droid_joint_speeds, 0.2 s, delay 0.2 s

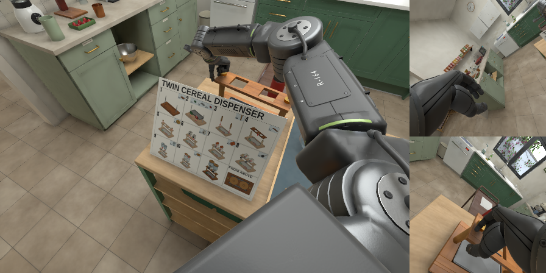R joints 97 40 -120 58 70 -72 97, 647 -434 185, 0 0 -100, 33 -94 0, 18, tips 12 15 104, 14 56 104, 5 36 62, -8 34 55, -18 33 50. L joints 115 73 -92 96 102 -52 -9, 572 332 455, 36 -11 -93, -79 50 -36, 16, tips 13 -25 105, 20 -53 105, 5 -54 106, -8 -34 55, -18 -33 50. Torso joints 850. Base. Head -33 52. Camera 116 -38 633, 52 -33 -79, -54 -84 0

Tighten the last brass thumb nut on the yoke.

[-0.01, 0.05, 0.02, -0.05, 0.00, 0.05, -0.08, 0.69, 0.000, 0.000, 0.000, -0.003, 0.015, 0.000, 0.000, 0.000, 0.000, 0.000, 0.000, 0.000, 0.000, 0.000, 0.000, 0.01, 0.02, 0.00, 0.03, -0.01, -0.01, 0.02, 0.79, 0.000, 0.000, 0.000, 0.000, 0.000, 0.000, 0.000, 0.000, 0.000, 0.000, 0.000, 0.000, 0.000, 0.000, 0.000, 0.000, 0.000, 0.000, 0.00, 0.00, 0.00]
